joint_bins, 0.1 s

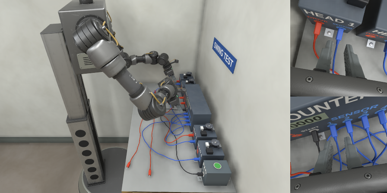R joints 32 15 -64 87 -35 -79 112, 519 -90 862, 48 -12 -87, -26 -96 -2, 22. L joints 17 11 1 78 -35 -62 24, 605 297 861, 47 -8 -88, -17 -99 0, 22. Torso joints 917. Base. Camera 147 -963 1590, 13 82 -56, 98 -18 -3

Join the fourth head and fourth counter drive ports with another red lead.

123 134 128 137 134 124 136 60 126 126 126 133 135 118 135 60 128 128 128 128
